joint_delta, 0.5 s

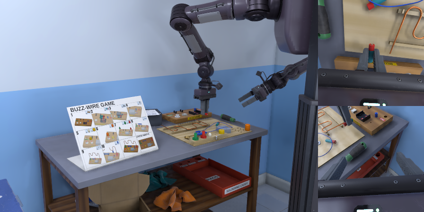R joints 64 11 -113 71 -6 14 60, 448 187 88, 1 84 -54, 100 -1 0, 110. L joints 69 73 -109 100 -52 -12 -26, 365 389 50, 0 0 -100, -65 76 0, 10. Torso joints 739. Base. Camera -1231 496 459, 97 8 -23, 8 -100 0

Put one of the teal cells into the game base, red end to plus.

L484501577463440522916490 B500500500
